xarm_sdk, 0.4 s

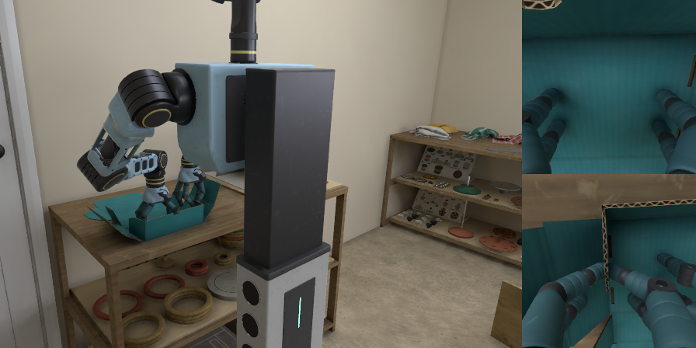R 452 -105 59, -1 0 -100, 2 100 0, 0, tips 19 -8 130, 19 4 130, -19 28 132, -19 -31 130. L 457 28 15, 0 0 -100, 1 100 0, 96, tips 19 55 131, 19 -57 131, -19 -56 131, -19 56 131. Base. Camera -687 622 565, 70 -65 -28, -68 -73 2
right.set_servo_cartesian([452.1, -105.3, 59.3, 179.9, -0.8, 179.1])
right.set_gripper_position(0)
right.move_thumb(18.8, -7.6, 130.2)
right.move_index(18.6, 4.2, 130.2)
right.move_middle(-18.6, 28.4, 132.3)
right.move_ring(-18.6, -31.4, 130.3)
left.set_servo_cartesian([457.3, 27.5, 15.5, 179.9, 0.2, 179.3])
left.set_gripper_position(729)
left.move_thumb(18.5, 55.3, 130.9)
left.move_index(18.6, -56.7, 130.9)
left.move_middle(-18.6, -55.9, 130.9)
left.move_ring(-18.6, 56.0, 131.1)
base.move(0.0, 0.0, 0.0)

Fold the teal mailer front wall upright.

right.set_servo_cartesian([457.3, -105.4, 47.3, 180.0, -0.1, 179.0])
right.move_thumb(18.6, 18.7, 114.0)
right.move_index(18.6, -33.8, 95.4)
right.move_middle(-18.6, 28.3, 132.1)
right.move_ring(-18.6, -31.8, 130.4)
left.set_servo_cartesian([456.0, 29.3, 3.1, 180.1, 0.0, 179.2])
left.set_gripper_position(702)
left.move_thumb(19.4, 54.3, 131.9)
left.move_index(18.6, -53.6, 132.0)
left.move_middle(-18.6, -53.9, 131.6)
left.move_ring(-18.6, 52.1, 132.1)
base.move(-0.2, 0.1, 0.0)
